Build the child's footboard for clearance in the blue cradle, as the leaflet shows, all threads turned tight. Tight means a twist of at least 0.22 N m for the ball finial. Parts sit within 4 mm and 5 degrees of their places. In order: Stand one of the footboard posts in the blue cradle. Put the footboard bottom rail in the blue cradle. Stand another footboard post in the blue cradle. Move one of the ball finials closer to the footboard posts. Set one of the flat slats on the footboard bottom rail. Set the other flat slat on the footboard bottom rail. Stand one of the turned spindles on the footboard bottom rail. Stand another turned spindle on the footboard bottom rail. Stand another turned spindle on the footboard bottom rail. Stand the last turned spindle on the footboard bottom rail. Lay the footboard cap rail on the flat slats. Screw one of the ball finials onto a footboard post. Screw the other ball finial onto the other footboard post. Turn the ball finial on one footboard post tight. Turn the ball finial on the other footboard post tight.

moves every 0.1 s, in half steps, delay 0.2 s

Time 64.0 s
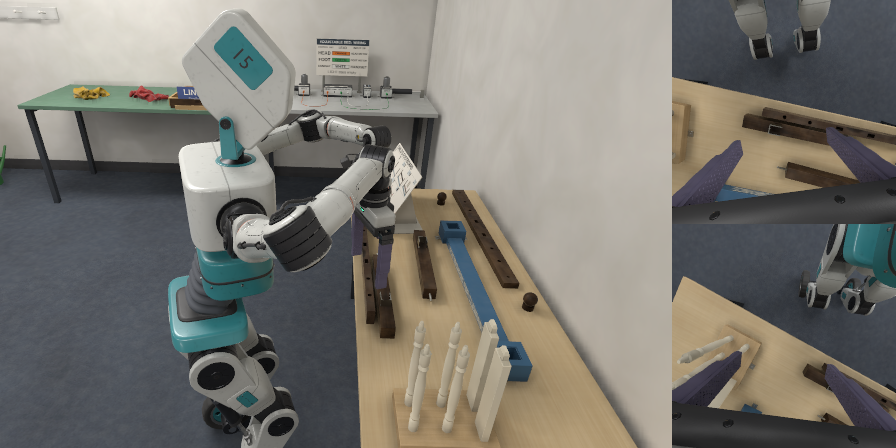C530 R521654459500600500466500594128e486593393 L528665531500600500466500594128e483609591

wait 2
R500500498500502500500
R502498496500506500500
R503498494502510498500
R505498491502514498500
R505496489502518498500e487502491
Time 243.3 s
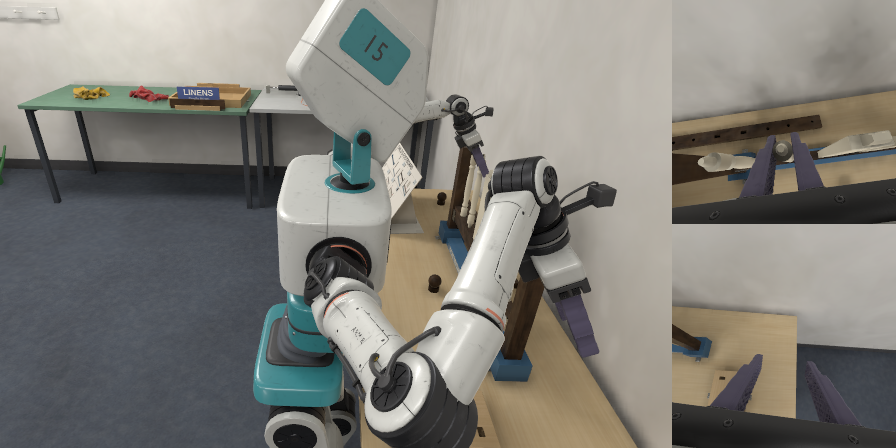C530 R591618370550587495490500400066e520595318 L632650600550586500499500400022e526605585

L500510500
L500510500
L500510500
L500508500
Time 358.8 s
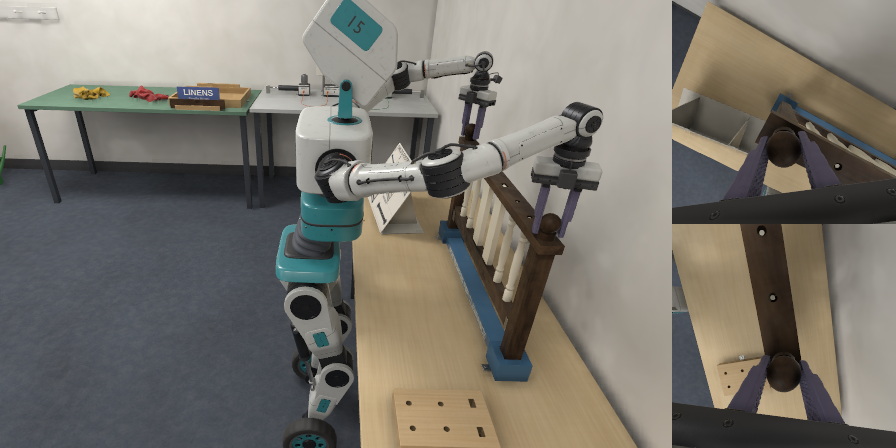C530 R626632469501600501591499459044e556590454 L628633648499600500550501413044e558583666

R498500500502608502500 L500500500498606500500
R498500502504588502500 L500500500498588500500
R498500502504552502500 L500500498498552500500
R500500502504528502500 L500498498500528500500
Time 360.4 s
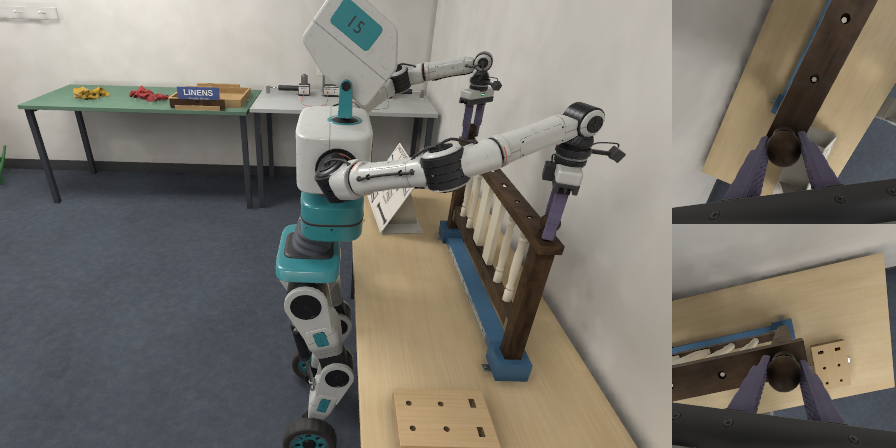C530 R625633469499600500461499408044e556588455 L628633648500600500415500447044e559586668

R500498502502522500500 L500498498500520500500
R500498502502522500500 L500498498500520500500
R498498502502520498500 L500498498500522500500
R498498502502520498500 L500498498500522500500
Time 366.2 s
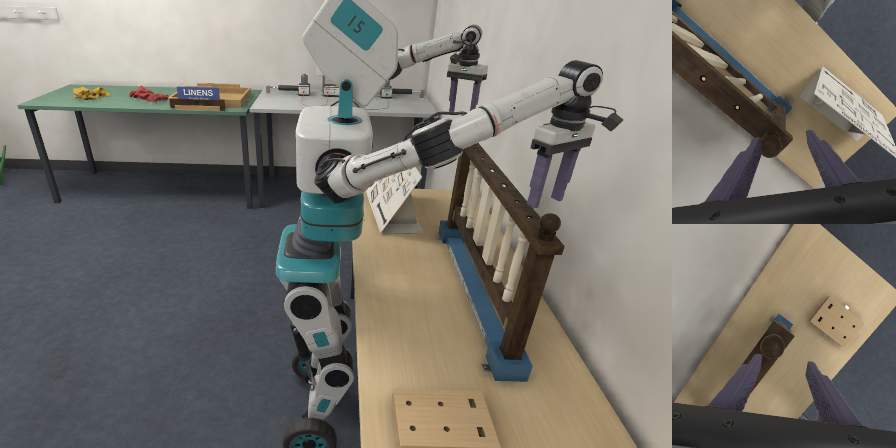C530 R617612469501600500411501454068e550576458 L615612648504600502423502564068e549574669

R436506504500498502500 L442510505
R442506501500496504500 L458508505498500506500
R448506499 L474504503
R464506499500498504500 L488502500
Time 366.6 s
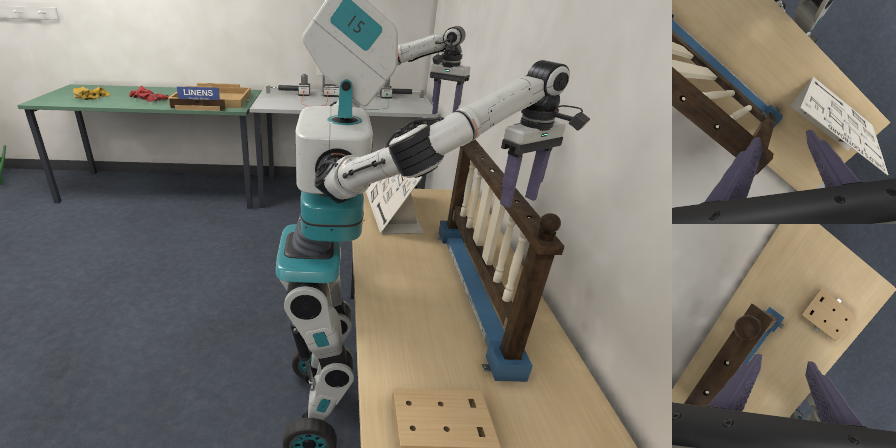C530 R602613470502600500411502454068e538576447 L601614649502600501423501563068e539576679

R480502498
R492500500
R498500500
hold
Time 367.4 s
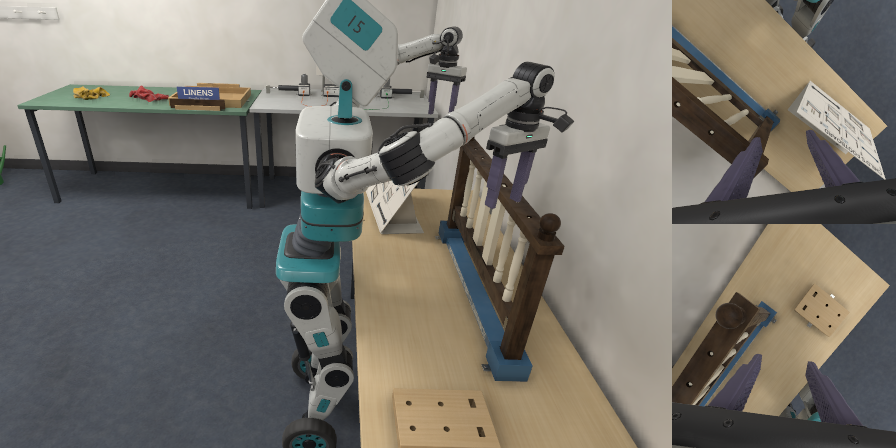C530 R595614470500600500412500453068e533579443 L598614649500600500423500563068e537577681

hold
hold
hold
hold
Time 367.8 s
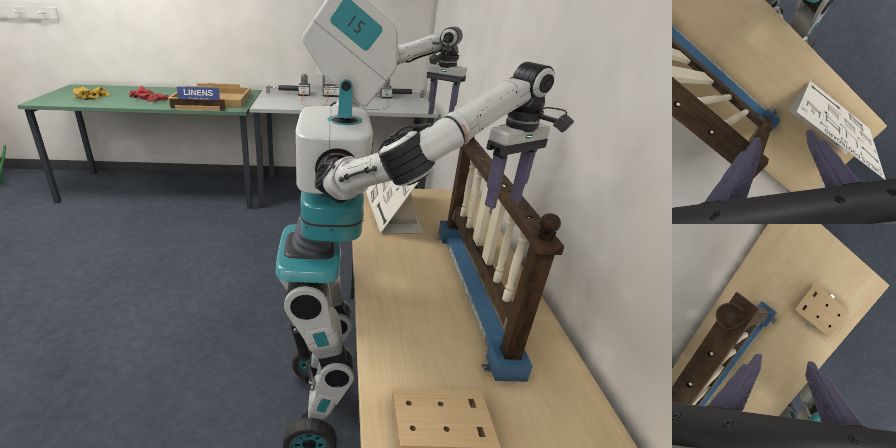C530 R595614470500600500412500453068e533579443 L598614649500600500423500563068e537577681

hold
hold
hold
hold
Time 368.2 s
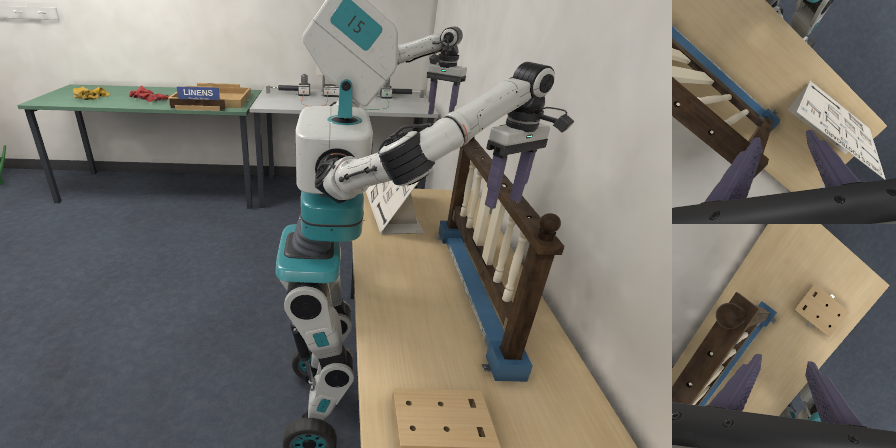C530 R595614470500600500412500453068e533579443 L598614649500600500423500563068e537577681

done
